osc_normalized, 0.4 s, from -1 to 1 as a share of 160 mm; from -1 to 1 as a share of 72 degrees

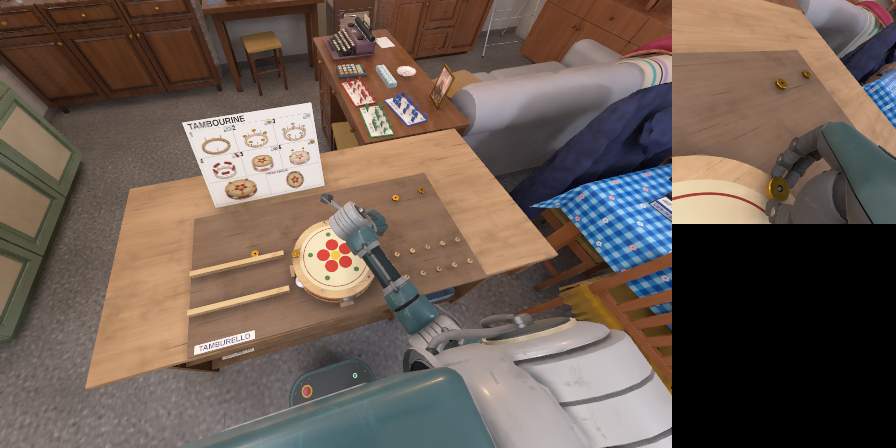R 482 -219 77, 1 1 -100, 45 -89 0, 17, tips 14 31 124, 24 63 125, 6 63 125, -10 43 56, -22 42 51. Base. Camera 118 -21 763, 52 -14 -84, -27 -96 0

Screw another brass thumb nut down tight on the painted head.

[0.001, -0.004, -0.004, 0.000, 0.002, -0.294, 0.95, 0.006, 0.018, -0.007, -0.002, -0.010, -0.008, 0.001, -0.006, -0.007, 0.000, 0.000, 0.000, 0.000, 0.000, 0.000, 0.000, 0.000, 0.000]
